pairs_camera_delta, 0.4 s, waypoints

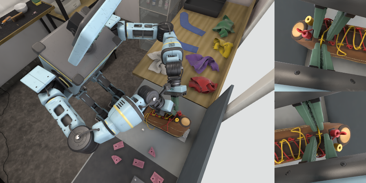R 179 110 727, 64 46 62, 67 6 -74, 18. L 202 88 746, 10 98 19, -66 -7 74, 3. Base. Camera 876, -4 -49 -87

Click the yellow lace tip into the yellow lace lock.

R: position x=-32 y=-2 z=-36 | L: position x=+62 y=-127 z=-23 rotation rx=+6.6 ry=+9.2 rz=-6.6 grip=-3
